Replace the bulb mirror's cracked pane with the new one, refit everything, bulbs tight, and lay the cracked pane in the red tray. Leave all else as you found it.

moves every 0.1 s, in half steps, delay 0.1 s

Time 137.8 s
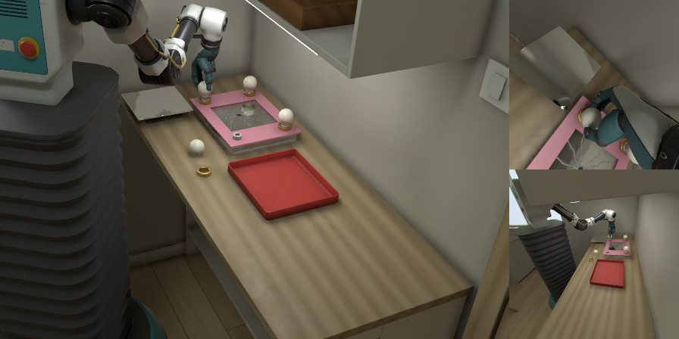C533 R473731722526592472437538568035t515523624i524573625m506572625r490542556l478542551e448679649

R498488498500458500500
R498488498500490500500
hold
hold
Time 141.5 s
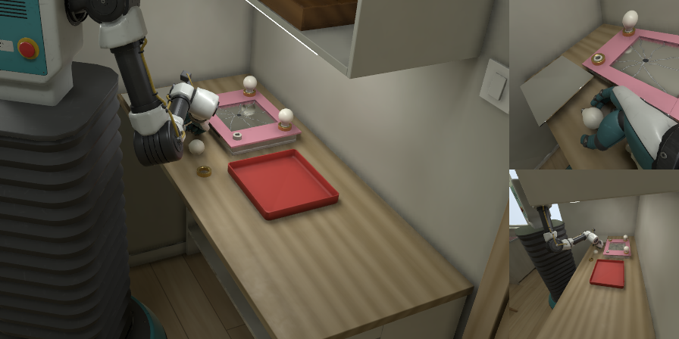C533 R456747685431569522553528580062t515508624i524585625m506586626r490540562l479539557e455696577

Rr500500502
Rr500500502l500500501
R498498502r500500502
R497498506
Rr500500501
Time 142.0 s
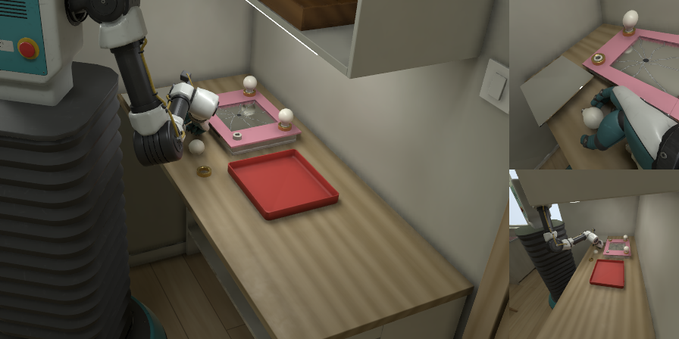C533 R455748685431569522553528580063t515508624i524585625m507586626r490540565l479539559e455696577

hold
hold
R507466507
R517436514
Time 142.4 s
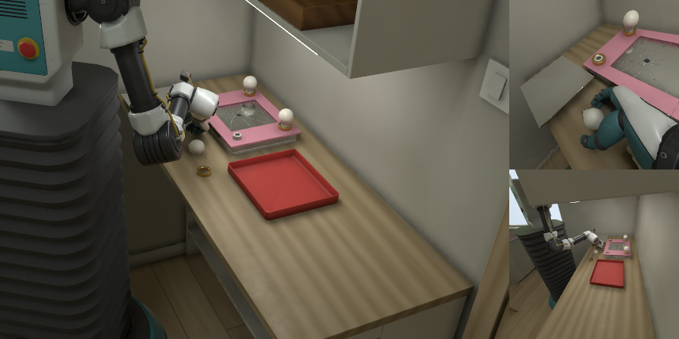C533 R456746686431569522553528580063t515508624i524585625m507586626r490540566l479539560e455696577

R531420515498506496500
R543430512493512493500t501501500i500499500m500499500
R568442504487522489500i500499500
R590456500481528486500
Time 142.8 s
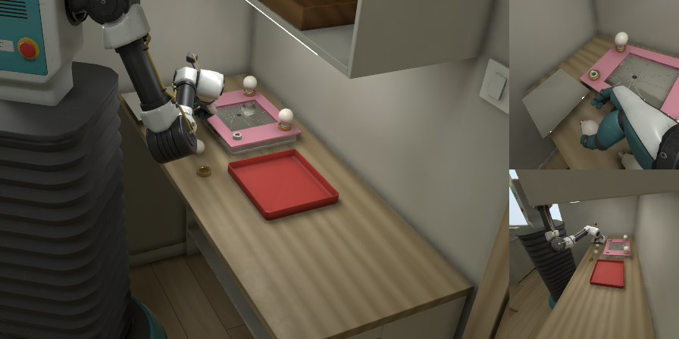C533 R465733688436573524560529574062t515508624i524585625m507585626r490540566l479539560e465692578

R605464495477534484500t500501500
R609464498475536484500t500501500m500499500
R607466498473538486500
R607466498473538488500t500501500i500499500
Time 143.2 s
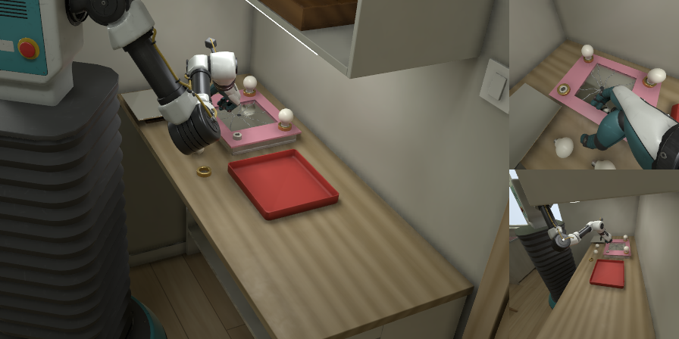C533 R486727687449582525578532553060t515509624i524584625m507584626r490540566l479539560e478686581

R609464498471538489500
R609466498471536491500t500501500m500499500
R609466498470536493500
R607472498470536495500t500501500
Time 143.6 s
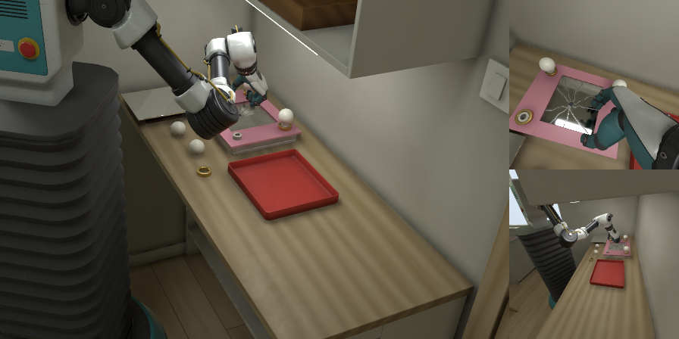C533 R508721687460589520590535526059t515510624i524584625m507583626r490540566l479539560e486680591

R611478498468536497500
R609488498468536499500t500501500i500499500m500499500
R602498499472534501500
R595506499474532504500
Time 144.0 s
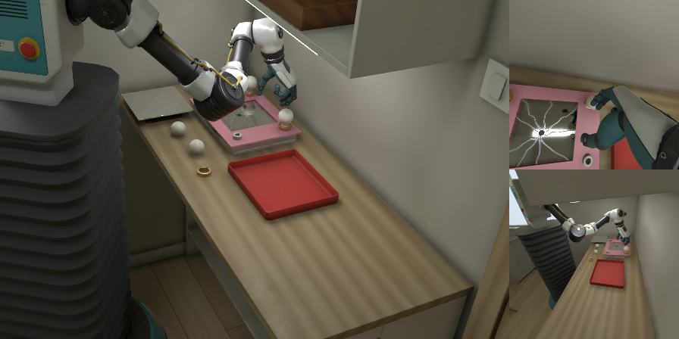C533 R530718686464593511593537496058t515510624i524583625m507583626r490540566l479539560e487677609

R568508498482522502500
R532504499490512501500
R504500498
hold
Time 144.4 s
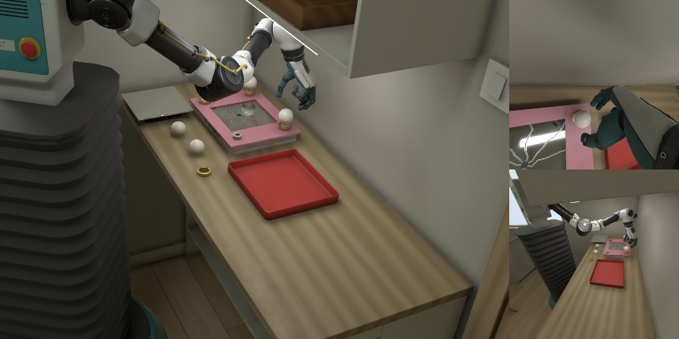C533 R539720686463593507591538483057t515510624i524583625m507583626r490540566l479539560e486674620

hold
hold
hold
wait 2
R494514497
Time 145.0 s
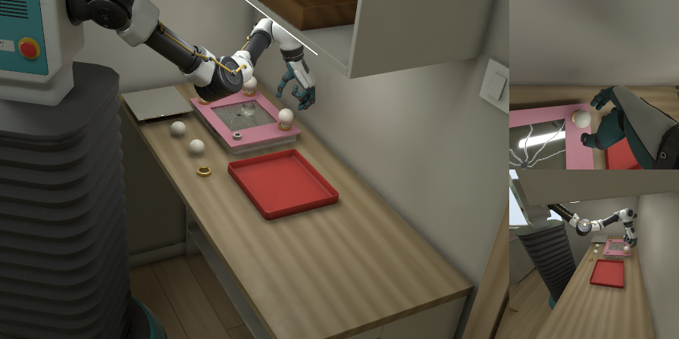C533 R539720686463593507591537483057t515510624i524583625m507583626r490540566l479539560e486675620

R490530497t500501500m500499500
R488542499i500499500
R488540501
R488542501t500505500i500497500m500497499l500500499
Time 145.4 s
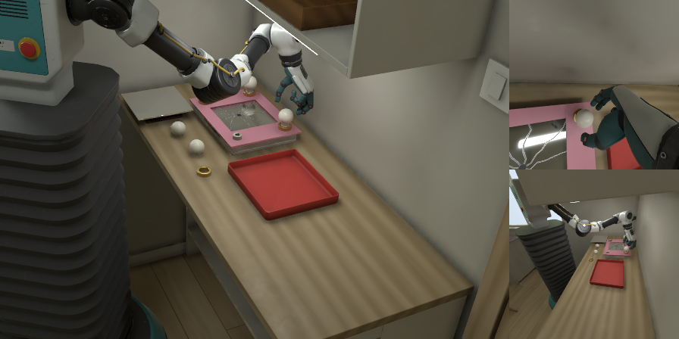C533 R538726686463593507591538483056t515511624i524582625m507582626r490540566l479539560e484677620

R490538499i500495500m500495500l501500500
R492524499500498500500t500512500i500488500m500488500
R496508500t500511500i500488500m500489500l500500501
R498498500500496500500t500505499i500498499m500498499l500501500
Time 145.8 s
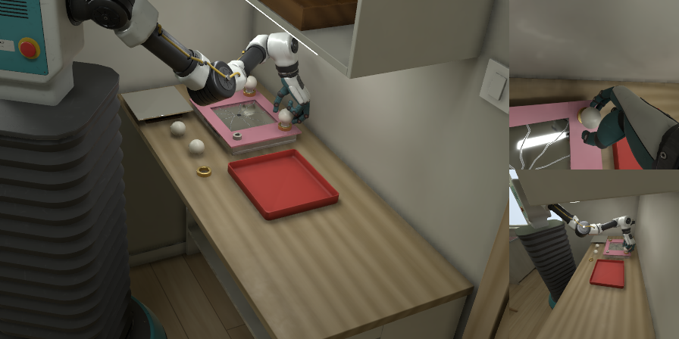C533 R536733686463593506591537484041t515519625i524575626m507575626r490540566l479539559e482678621

R496496500500490500500t501513497i499495498m499495497r500501498l500501498
R496494502500452500500t502526492i499490497m499489495r500500497
R496494504500412500500t502529491i499486497m499486495l501500497
R497494506500384500500t501530490i498482496m500483495r500500497
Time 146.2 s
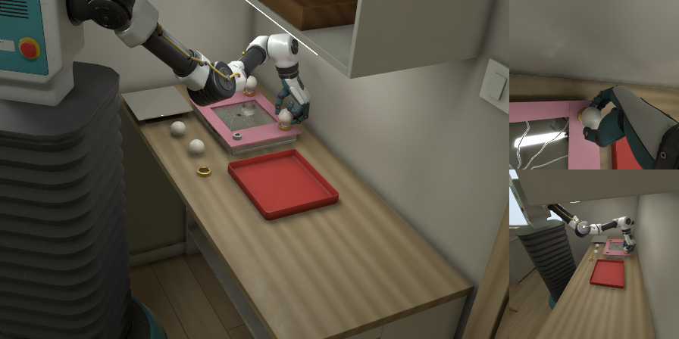C533 R536733686462593499593538501035t518523624i523574625m505573625r490540564l479540558e483678619

R495494506502378500500t497529490i498481496r500500497l501500498
R493494505502376500500t495529490r500500497l500500498
R492494503502382500500i499481496r500500497l500500498
R492494501500382500500
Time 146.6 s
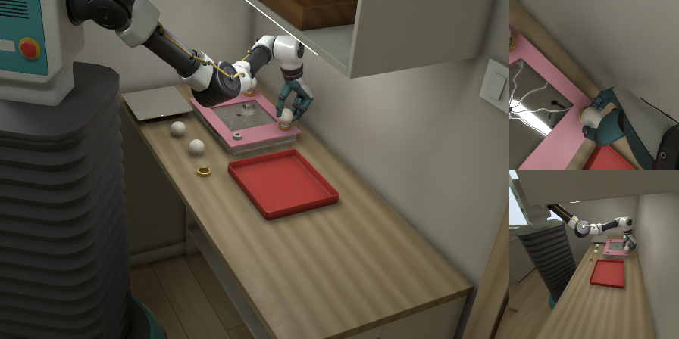C533 R536733686474593472563538567035t517524624i523574625m505573625r491540560l479540555e486676618

R492494499500384500500i499483496r500501497l500501498
R492494497500384500500
R492494497502384500500
R492494495502384500500t501528491i498485496r499501499l500501498
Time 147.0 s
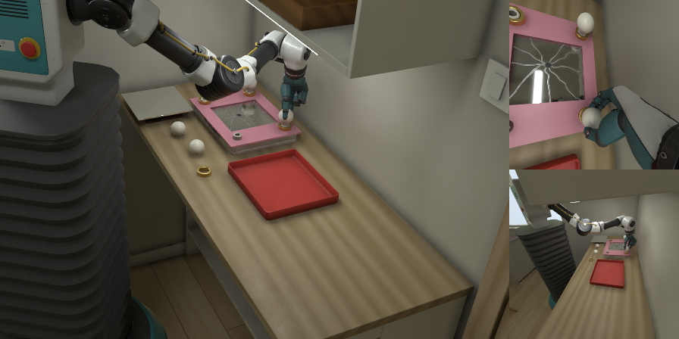C533 R536733686501592462498538592035t515523624i525573625m506573625r491541558l479541553e487673623

R492494495500382500500
R493494493500380500500
R493494493500380500500m500485495r500501499
R495494491500378502500
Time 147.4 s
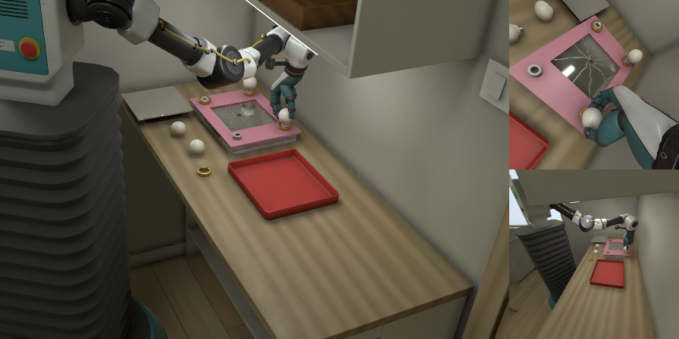C533 R536733686528593474433538564035t515523624i525573625m506573625r490541557l478541551e486669631

R495494491500378502500
R497494492500378500500
R497494492500378500500
R499494492498376500500
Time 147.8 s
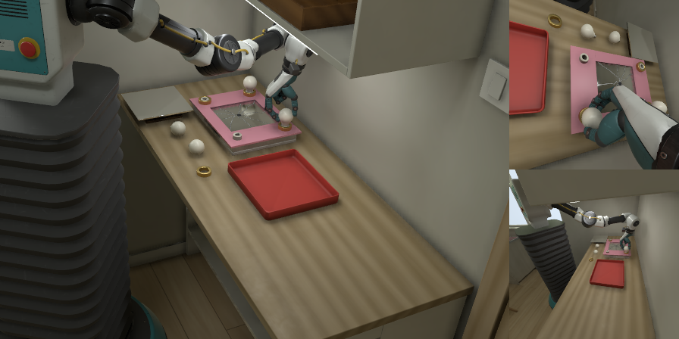C533 R536733686538593502408538495035t515523624i525573625m506573625r490542556l478541551e483666638

R499494492498378500500t501526492r500501500
R499494494498406500500t500513497i499493499m500493498
Rt500499500i500501500m500500501r500499500
Rt500498500i500503500m500502500r500499500
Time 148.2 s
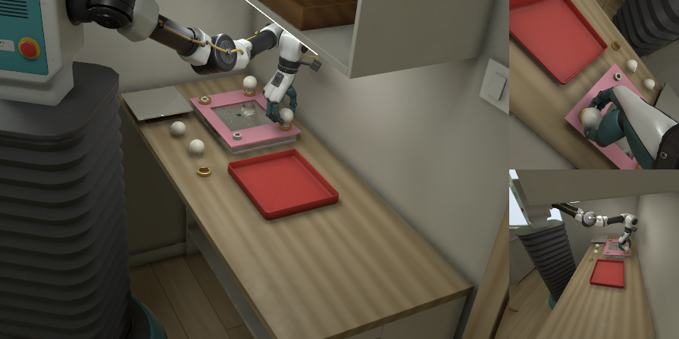C533 R536733686528593526433538437036t515523624i525573625m506574625r490543556l478541551e481667639

R496496498500500500500t500496500i500504500m500504500
Rt500490500i500509500m500509499r500499502l500499501
Rt500490500i499507500m500509500r500499504l500499503
Rt500494500i499504500m500504500l501497504
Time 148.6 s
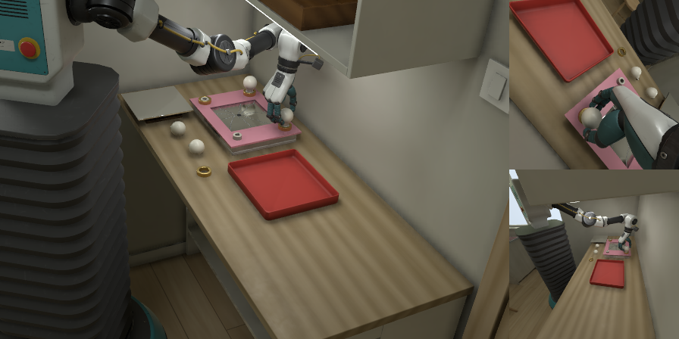C533 R536733686527593526434537435049t515516624i525580625m506580625r490541557l478541551e481667639

Ri499500500m500499500r500499506l501499505
hold
R496494496r500500504l500500503
R497492494r500500502
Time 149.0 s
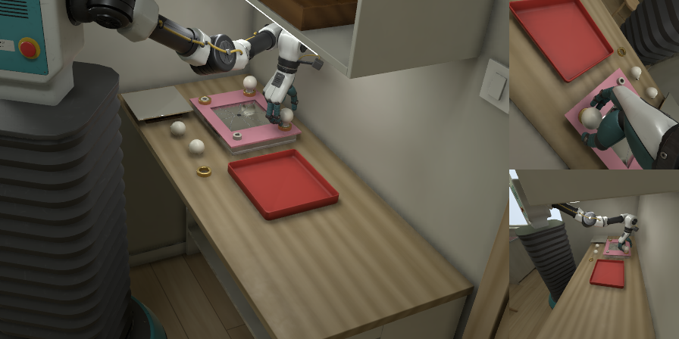C533 R536733686527593526434537435055t515512624i524582625m506582625r490540563l479539557e481667639

Rr500500502l500500502
hold
hold
R496496502500548500500l500500501
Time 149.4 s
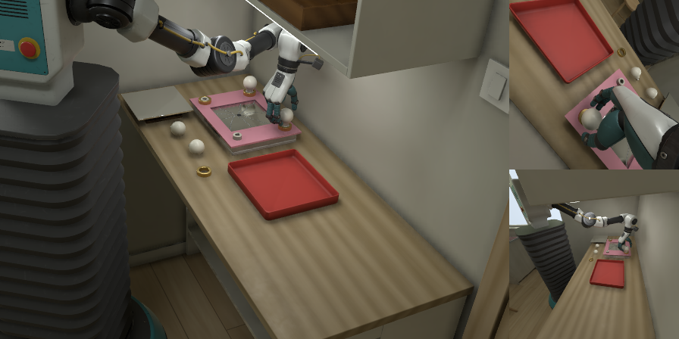C533 R536732686527593526434537435055t515512624i524582625m506581625r490540566l479539559e481668638

R493496505500596500500
R495496506500626500500
R496496504500628500500
R498494502500628498500
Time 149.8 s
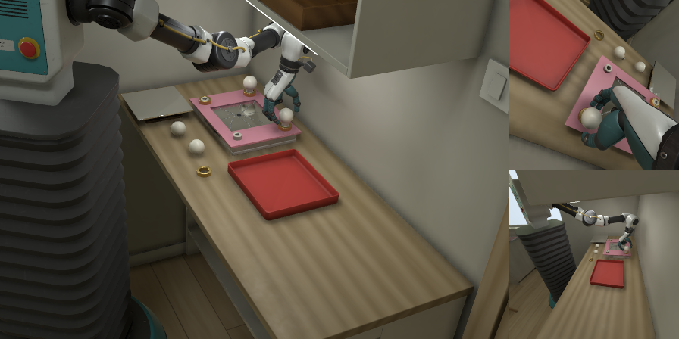C533 R536733686537593505408537485055t515512624i524582625m506581625r490540566l478539560e484665639

R498494502500624498500
R498496502502622498500
R500496502502618500500
R500496500502618500500
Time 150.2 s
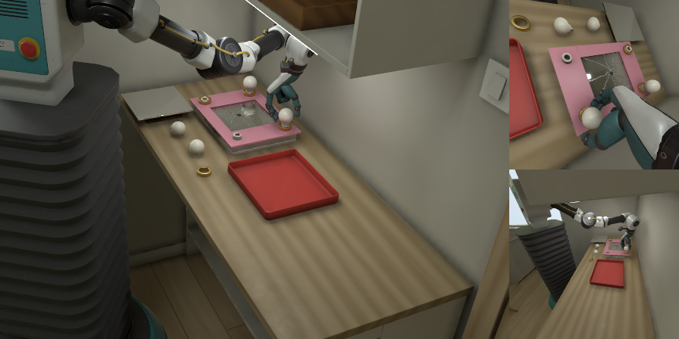C533 R536732686530592477427538557055t515512624i524582625m506581625r490540566l478539560e486669630

R502496500500618500500
R502496500500618500500
R504496500500618500500
R502496498500618498500
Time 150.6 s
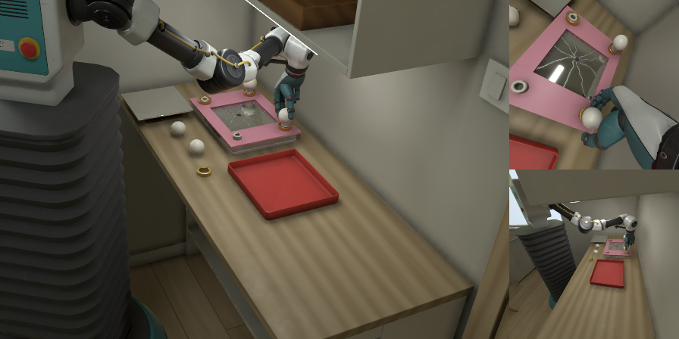C533 R536732686505593462488538592055t515512624i524582625m506581625r490540566l478539560e487673622

R502496496500618498500
R500496496500616498500
R502496496500620500500
R500498496500618500500
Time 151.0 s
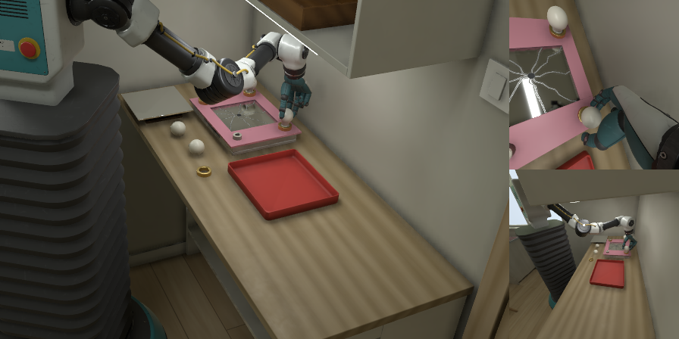C533 R536732686477593470557538573055t515512624i524582625m506581625r490540566l478539560e486676617

R501496494500620500500
R499496494500626498500
R497496494500628498500
R497496494500630498500
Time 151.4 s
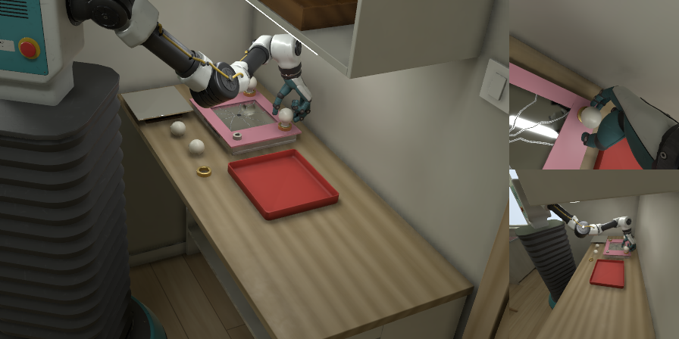C533 R536732686463593496592538509055t515512624i524582625m506581625r490540566l478539560e482678620

R497496494500630500500
R497496494500626500500t500505500i500495500m500495500
R494496495500584500500t500512500i500488500m500488500
R496496498500538500500t500512500i500488500m500488500
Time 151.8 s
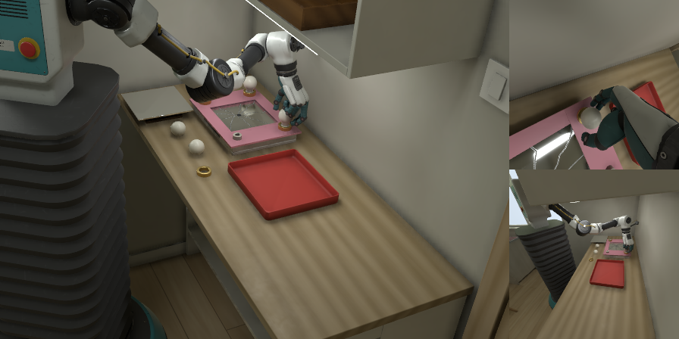C533 R536732686472593525569538438050t515514624i524579625m506579625r490540566l478539560e480677626

Rt500501500i500499500m500499500
R496496500500494500500t501504499i499499499m500499499r500501499l501500499
R498496502500454500500t502515496i499494498m500495497r500500497l501500497
R500496504500410500500t502523494i499489497m500490496
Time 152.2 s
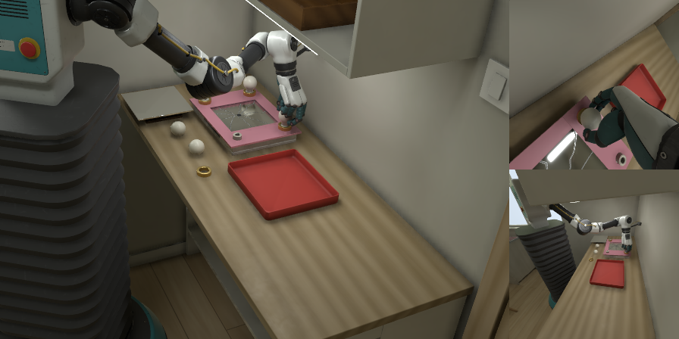C533 R536732686473593526565537434039t515521624i524575625m506575625r490540565l479539559e480677626

R502494504500378500500t501520495r500500497
R500494504502370500500t501522494i499485497m500487496r500500497l500500497
R497494506502370500500m500487497
R495494506500370500500r500500497
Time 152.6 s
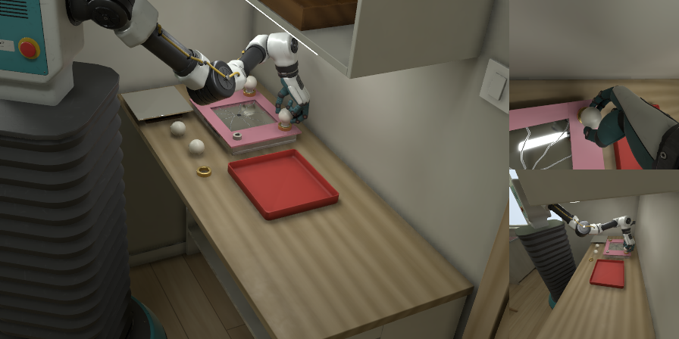C533 R536732686462592500592538499035t516523623i524574625m506574624r491540561l479539556e483678619

R493494505500374498500r499500497l501501498
R492494503500380500500
R490494503502382500500r500501498l500501498
R490494501502382502500
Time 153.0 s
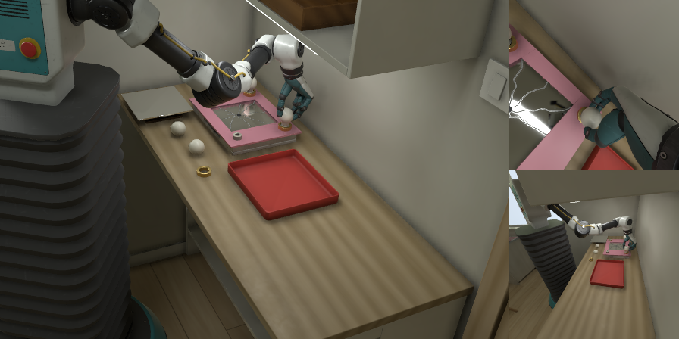C533 R537732686474593472564538567035t515523624i524574625m506573625r490540558l479540553e486676618

R490494501502380500500
R488494499500382500500r499501499l500501499
R488494497500382500500
R488494495500384502500
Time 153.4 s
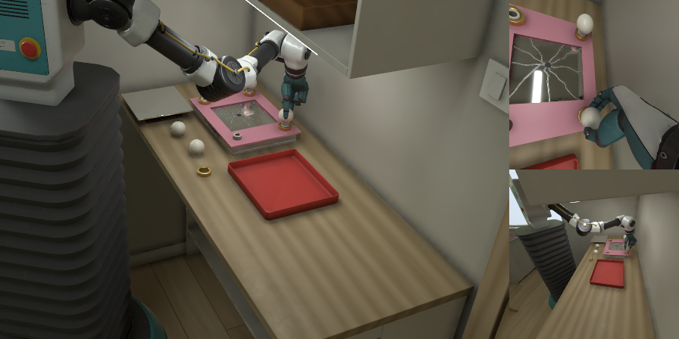C533 R537732686502593463498537593035t515523624i524574625m506573625r490541557l478541552e487673622

R489494493500382502500r500501499l500501499
R491494493500382502500
R491494491498382500500
R491494489498380500500
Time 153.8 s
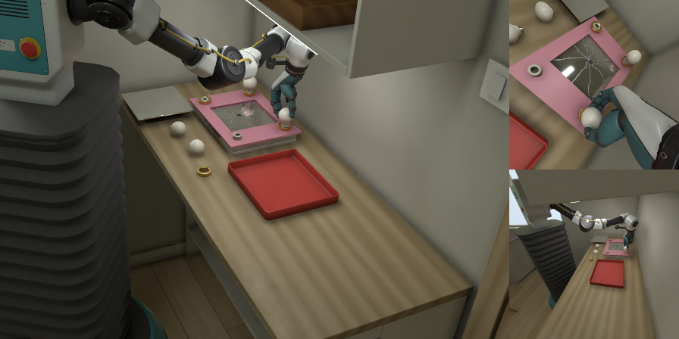C533 R537732686527593474433537564035t515523624i524573625m506573625r490542556l478542551e486668631

R493494489500376500500
R495494488500376502500
R497494488500372500500
R499494488498372500500
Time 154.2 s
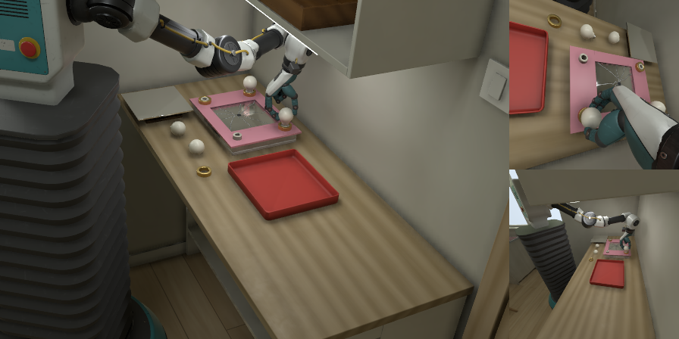C533 R536732686537593503407538495035t514523624i524573625m506573625r490542556l478542551e484666637

R501494490498374500500t503519496i499489498m500489497r500501500
R501494492498412500500t501508499i499495500m500496499
Rt500499500i500501500m500501500r500499500
R498494496500492500500t500498500i500503500m500503500r500499500
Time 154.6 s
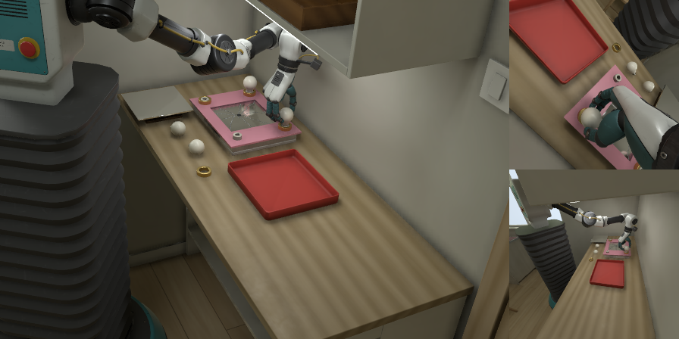C533 R536732686527593526433537436037t514522624i524574626m506573625r490543556l478542551e481667638

Rt500496500i500505500m500505500
Rt501491500i500508500m500508500r500500503l500498503
Ri500505500m500506500r500499503l500499503
Rt501495500m500503500r500499507l501498506
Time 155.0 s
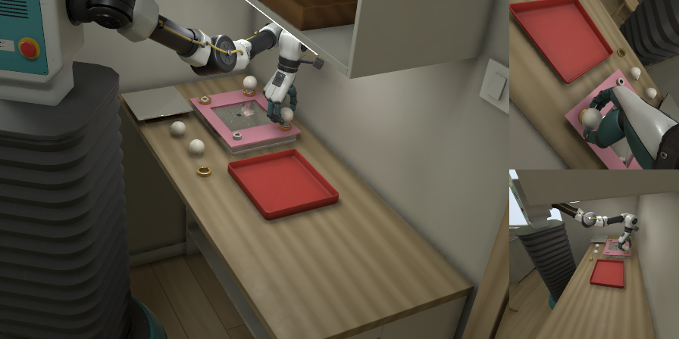C533 R537732686527593526433537436050t514515624i524580626m506580625r490541558l478541552e482667638

Rl500500504
Rl500500503
R496496500r500500502l500500502
Rr500500502
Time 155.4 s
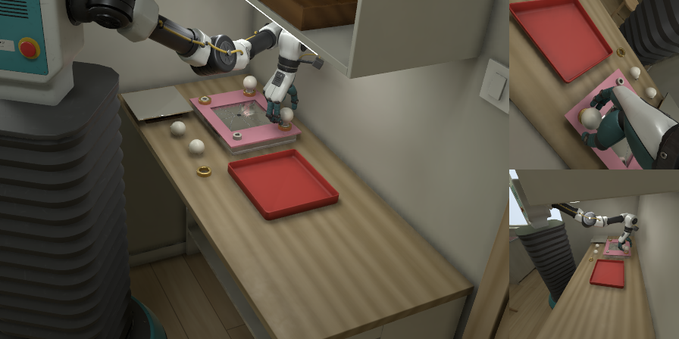C533 R536732686527593526433537436054t515512624i524581625m506582625r490541563l478540557e481667639

Rr500500502
Rr500500502l501500501
hold
Rl500499501
R496496498500518500500l500499501
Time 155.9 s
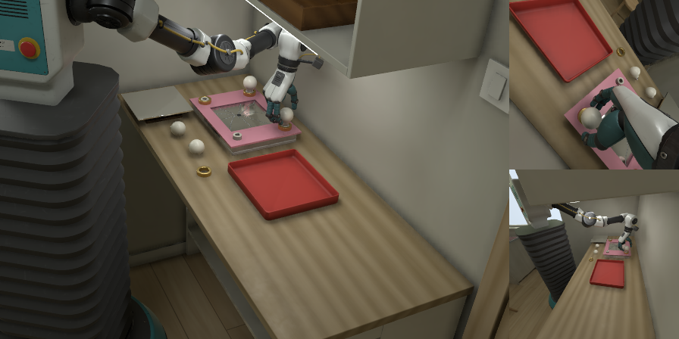C533 R536732686527593526433537436054t515512624i524581625m506582625r490540566l479540559e481667639

R496496500500562500500
R496494502500602498500
R496494504500624498500
R496496504500628500500
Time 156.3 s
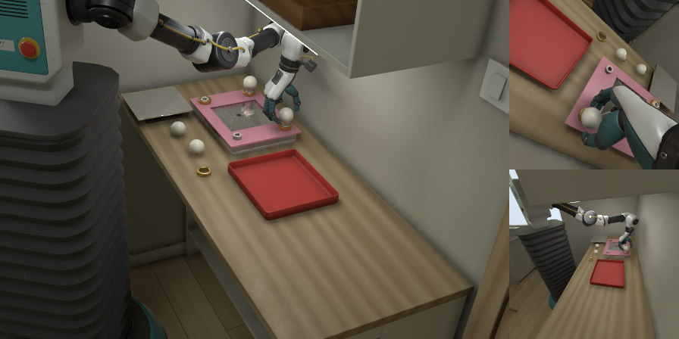C533 R536732687537593508410538480054t515512624i524581625m506582625r490540566l479539560e483665639

R498496502502628500500
R498496502502624500500
R500494502500620498500
R500494502500618500500
